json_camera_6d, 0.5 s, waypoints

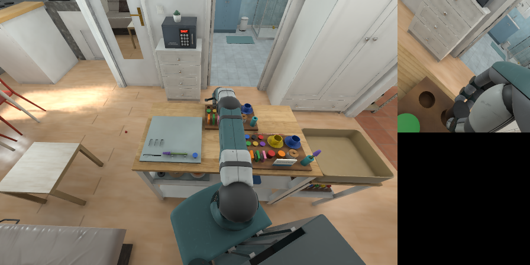R 123 -222 1164, 3 57 82, 0 -82 57, 22, tips 15 27 124, 21 65 126, 4 64 125. Base. Head -24 53. Camera 1644, 0 -61 -80
{"arm": {"position": [0.123, -0.222, 1.164], "rotation": [-1.000, 0.014, 0.023, 0.002, -0.825, 0.566], "gripper": 0.022, "thumb": [0.015, 0.027, 0.124], "index": [0.021, 0.065, 0.126], "middle": [0.004, 0.064, 0.125]}, "base": [0.000, 0.000, 0.000], "head": [-0.416, 0.920]}

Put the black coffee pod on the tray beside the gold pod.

{"arm": {"position": [0.122, -0.215, 1.172], "rotation": [-0.999, 0.026, 0.025, -0.008, -0.834, 0.551], "gripper": 0.008, "thumb": [0.014, 0.031, 0.123], "index": [0.021, 0.062, 0.125], "middle": [0.005, 0.061, 0.124]}, "base": [0.000, 0.000, 0.000], "head": [-0.416, 0.920]}
